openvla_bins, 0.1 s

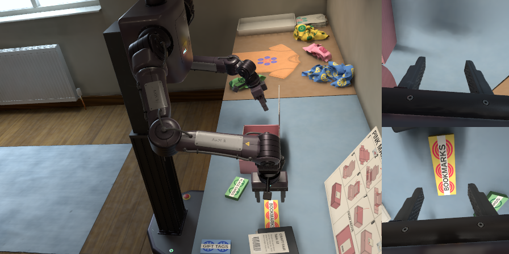R 267 239 1194, 19 70 69, -98 5 21, 68. L 350 -108 1683, 49 73 48, 5 -57 82, 60. Base. Camera 1022, -16 -81 -56

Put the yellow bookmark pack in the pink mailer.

130 135 134 128 128 128 149 128 128 128 128 128 128 140 128 128 128
